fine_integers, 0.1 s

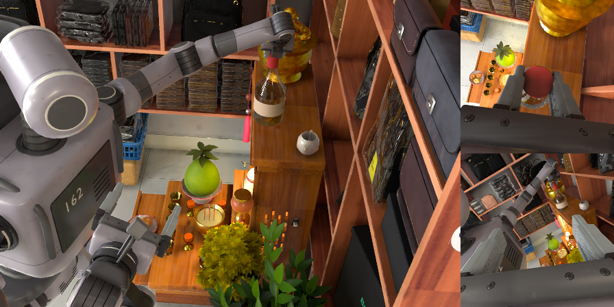R 358 -113 1265, -13 99 -7, 96 11 -26, 94. L 339 772 1088, -22 59 -78, 95 32 -3, 36. Camera 681 -650 1913, -24 72 -65, 94 35 4
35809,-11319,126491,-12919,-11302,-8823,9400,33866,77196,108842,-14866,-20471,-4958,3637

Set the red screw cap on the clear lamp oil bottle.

35818,-11317,126495,-12920,-11300,-8827,9400,33931,77273,109043,-14869,-20472,-4954,16
